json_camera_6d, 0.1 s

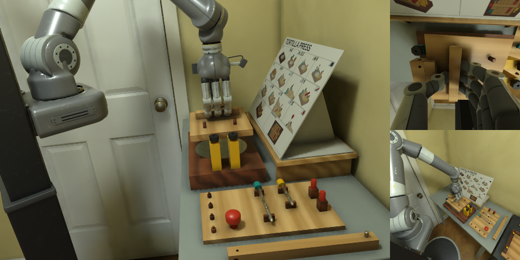R 70 -66 959, 10 93 36, 1 36 -93, 18, tips 0 -23 175, 30 18 178, 0 18 178, -30 18 178. Base. Camera 461, -11 -93 -36
{"arm": {"position": [0.070, -0.066, 0.959], "rotation": [0.995, -0.100, -0.025, 0.013, 0.362, -0.932], "gripper": 0.018, "thumb": [0.000, -0.023, 0.175], "index": [0.030, 0.018, 0.178], "middle": [0.000, 0.018, 0.178], "ring": [-0.030, 0.018, 0.178]}, "base": [0.000, 0.000, 0.000]}

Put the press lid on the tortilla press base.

{"arm": {"position": [0.069, -0.061, 0.961], "rotation": [0.995, -0.101, -0.016, 0.020, 0.345, -0.938], "gripper": 0.003, "thumb": [0.000, 0.007, 0.161], "index": [0.030, 0.001, 0.170], "middle": [0.000, 0.001, 0.171], "ring": [-0.030, 0.001, 0.172]}, "base": [0.000, 0.000, 0.000]}
